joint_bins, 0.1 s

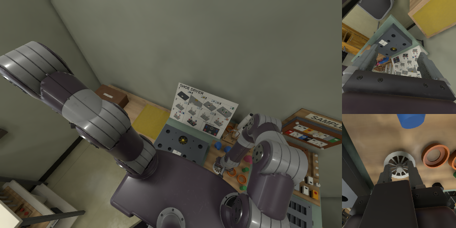R joints -4 63 43 92 0 -18 1, 298 -171 34, 1 0 -100, 6 -100 0, 41. L joints 85 18 22 114 22 50 -158, 145 436 353, 25 -37 -90, 82 57 -1, 94. Torso joints 886. Base. Camera 3 33 967, 47 24 -85, 45 -89 0

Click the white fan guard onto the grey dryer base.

128 128 128 128 128 128 128 1 128 128 128 128 128 128 128 255 128 128 128 128
